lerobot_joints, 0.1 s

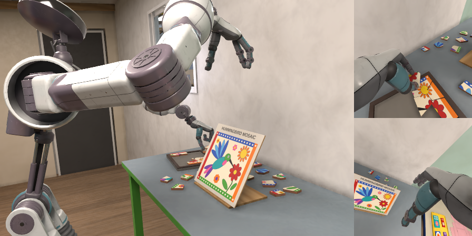R joints 107 54 -56 113 -107 101 -129, 649 -244 546, 0 0 -100, 100 0 0, 119, tips 21 -14 152, 30 130 154, 6 130 155. L joints 98 63 -105 91 90 -28 24, 760 345 90, -5 -32 -95, -99 15 0, 15, tips 21 -35 153, 23 -86 155, 9 -56 79. Torso joints 531. Base. Camera 221 -1223 538, 23 96 -16, 97 -24 -6
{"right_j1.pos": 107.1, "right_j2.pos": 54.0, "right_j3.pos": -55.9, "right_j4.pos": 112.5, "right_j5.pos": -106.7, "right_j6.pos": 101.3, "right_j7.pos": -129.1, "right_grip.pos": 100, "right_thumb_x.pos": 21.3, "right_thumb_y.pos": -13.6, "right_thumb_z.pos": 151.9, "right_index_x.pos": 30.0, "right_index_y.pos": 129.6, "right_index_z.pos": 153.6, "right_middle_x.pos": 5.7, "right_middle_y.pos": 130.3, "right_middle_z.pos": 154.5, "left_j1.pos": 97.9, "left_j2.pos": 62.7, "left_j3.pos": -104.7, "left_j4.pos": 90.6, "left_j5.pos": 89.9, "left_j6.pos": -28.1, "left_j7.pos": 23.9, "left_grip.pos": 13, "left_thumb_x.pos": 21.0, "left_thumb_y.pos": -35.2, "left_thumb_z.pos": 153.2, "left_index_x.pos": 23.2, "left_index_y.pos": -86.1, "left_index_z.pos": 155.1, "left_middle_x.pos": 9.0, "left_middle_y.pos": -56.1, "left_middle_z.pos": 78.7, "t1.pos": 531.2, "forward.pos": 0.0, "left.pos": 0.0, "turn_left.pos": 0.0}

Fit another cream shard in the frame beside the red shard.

{"right_j1.pos": 107.1, "right_j2.pos": 53.9, "right_j3.pos": -55.9, "right_j4.pos": 112.5, "right_j5.pos": -106.7, "right_j6.pos": 101.3, "right_j7.pos": -129.1, "right_grip.pos": 100, "right_thumb_x.pos": 21.2, "right_thumb_y.pos": -13.5, "right_thumb_z.pos": 151.9, "right_index_x.pos": 30.0, "right_index_y.pos": 129.5, "right_index_z.pos": 153.6, "right_middle_x.pos": 5.7, "right_middle_y.pos": 130.2, "right_middle_z.pos": 154.5, "left_j1.pos": 91.2, "left_j2.pos": 63.2, "left_j3.pos": -95.0, "left_j4.pos": 87.4, "left_j5.pos": 106.3, "left_j6.pos": -34.7, "left_j7.pos": -2.5, "left_grip.pos": 0, "left_thumb_x.pos": 23.1, "left_thumb_y.pos": -54.9, "left_thumb_z.pos": 147.3, "left_index_x.pos": 25.6, "left_index_y.pos": -67.0, "left_index_z.pos": 149.9, "left_middle_x.pos": 9.0, "left_middle_y.pos": -56.2, "left_middle_z.pos": 78.7, "t1.pos": 531.1, "forward.pos": 0.0, "left.pos": 0.0, "turn_left.pos": 0.0}
